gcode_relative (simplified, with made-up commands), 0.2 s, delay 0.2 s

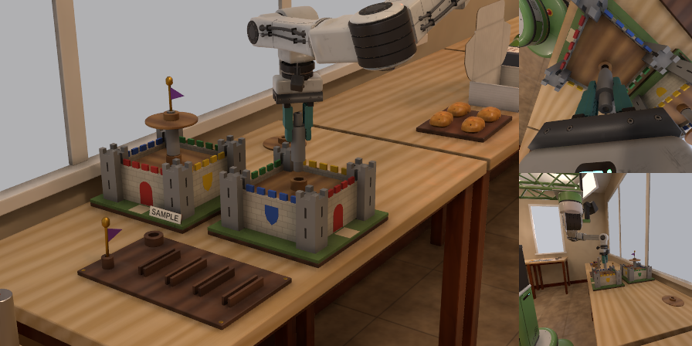R 576 196 211, 0 0 -100, 72 70 0, 29. Base. Camera -371 1609 771, 56 -75 -35, -81 -59 -2

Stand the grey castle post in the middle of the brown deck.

G91 G1 X-0.2 Y0.2 Z-5.1 A0.0 B0.0 C0.0 S18.9
